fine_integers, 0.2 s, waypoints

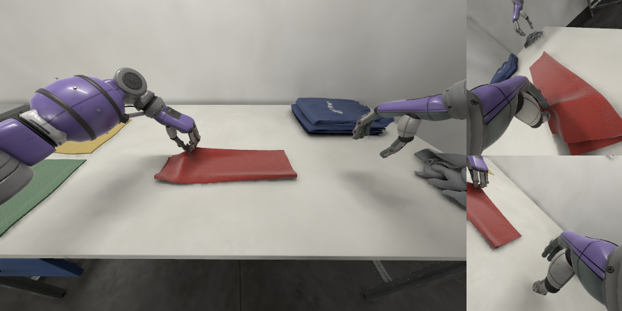R 526 -344 942, 8 3 -100, 94 34 9, 55, tips 14 12 124, 21 82 125, 4 82 125, -13 82 121. L 626 154 854, 11 -2 -99, 0 100 -2, 2, tips 16 -42 122, 21 -59 125, 4 -58 125, -13 -54 122. Base. Head 0 40. Camera 210 0 1167, 77 0 -64, 0 -100 0
52572,-34411,94207,17734,25320,1181,5509,1447,1180,12447,2115,8202,12514,351,8176,12532,-1267,8228,12147,62621,15410,85448,18,30339,-304,193,1614,-4158,12204,2109,-5881,12478,438,-5821,12468,-1250,-5434,12186,0,0,0,-8,6974

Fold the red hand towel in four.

52530,-34393,94184,17768,25234,1233,5490,1460,1309,12446,2112,8236,12514,356,8117,12535,-1263,8216,12150,60802,15633,86803,28,30318,-335,0,1709,-5054,11878,2083,-5138,12268,448,-5546,12327,-1251,-5427,12187,-51,-14,-1,7,6942
